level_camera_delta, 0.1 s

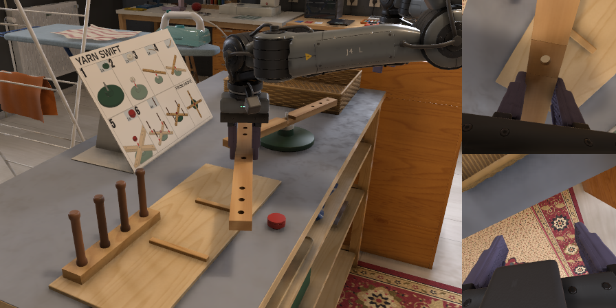R 493 358 1454, 0 100 0, 65 0 76, 94. L 29 397 869, 0 100 -1, -100 0 5, 35. Base. Camera 503, 0 42 91, 100 0 0

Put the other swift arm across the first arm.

R500500500 L516495557501484500465 B500500500
